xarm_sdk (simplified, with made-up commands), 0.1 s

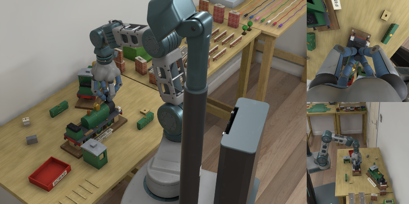R 416 -281 143, 0 0 -100, -75 66 0, 14, tips 0 -17 157, 16 0 158, 0 16 157, -17 0 158. Base. Camera -258 888 1121, 30 -74 -60, -93 -37 -1
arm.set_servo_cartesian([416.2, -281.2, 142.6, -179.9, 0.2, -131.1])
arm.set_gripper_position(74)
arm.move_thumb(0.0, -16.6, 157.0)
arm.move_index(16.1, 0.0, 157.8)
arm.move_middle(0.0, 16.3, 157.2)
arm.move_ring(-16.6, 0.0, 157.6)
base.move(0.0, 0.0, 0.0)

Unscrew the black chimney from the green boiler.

arm.set_servo_cartesian([416.2, -281.3, 142.5, -179.9, 0.2, -146.1])
arm.set_gripper_position(107)
arm.move_thumb(0.0, -20.6, 157.0)
arm.move_index(20.1, 0.0, 157.8)
arm.move_middle(0.0, 20.3, 157.2)
arm.move_ring(-20.6, 0.0, 157.6)
base.move(-0.1, 0.0, 0.0)
